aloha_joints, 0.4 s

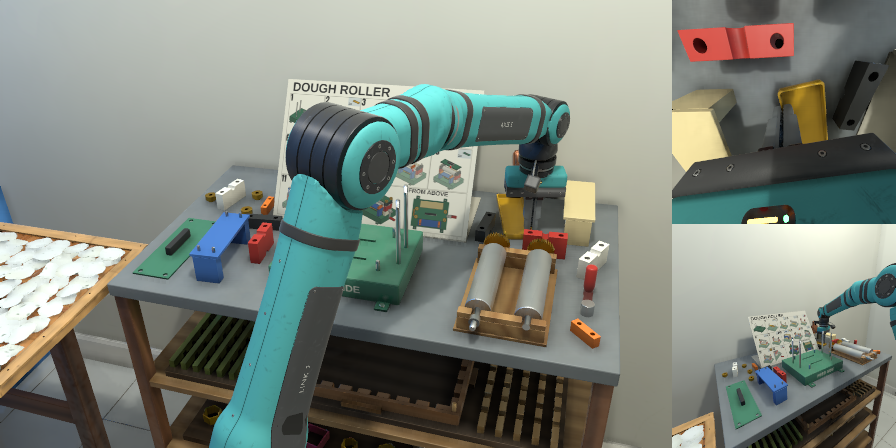R joints 44 22 86 0 72 -37, 640 -559 20, 0 0 -100, 13 99 0, 2. Base. Camera -545 -185 737, 86 1 -50, -2 -100 -5
[0.768, 0.386, 1.498, 0.000, 1.252, -0.640, 0.02, 0.000, 0.000, 0.000]

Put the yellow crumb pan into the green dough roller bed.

[0.768, 0.378, 1.476, 0.000, 1.283, -0.640, 0.00, 0.000, 0.000, 0.000]
